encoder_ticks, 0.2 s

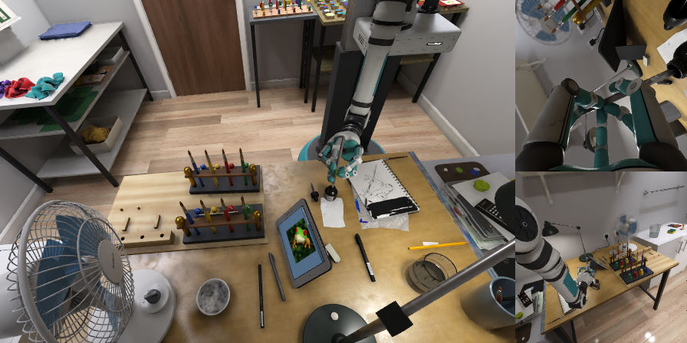R joints 26 60 110 1 -77 -90, 677 -302 145, 89 -45 -5, 45 89 0, 7, tips 0 -7 131, 27 -3 147, 6 12 133, -7 12 134, -29 -6 149. Torso joints 698. Base. Camera 1112 -471 668, -65 -7 -76, -2 100 -7
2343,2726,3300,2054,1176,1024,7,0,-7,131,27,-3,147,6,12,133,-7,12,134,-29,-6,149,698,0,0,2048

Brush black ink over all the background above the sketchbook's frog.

2343,2699,3313,2055,1191,1023,0,0,-6,131,27,2,146,4,6,131,-4,7,130,-26,1,147,699,0,0,2048
